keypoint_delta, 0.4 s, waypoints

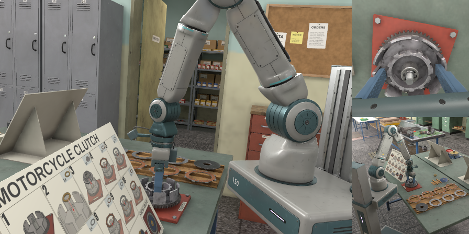R -23 353 837, -1 100 0, 1 0 100, 88. Base. Camera 415, 1 17 98, 100 -8 0

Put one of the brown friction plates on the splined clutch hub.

R496448526510501542492501461 B500500500
